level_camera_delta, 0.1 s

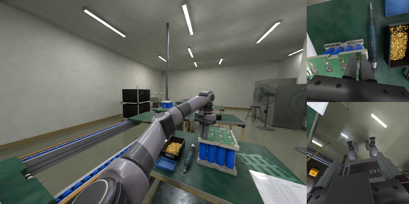R 263 48 11, 0 100 0, 30 0 -95, 94. L 275 240 537, -1 100 0, -66 -1 75, 12. Camera 407, 0 11 99, 100 0 0

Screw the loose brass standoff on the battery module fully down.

R500500500 L500501500500488500507
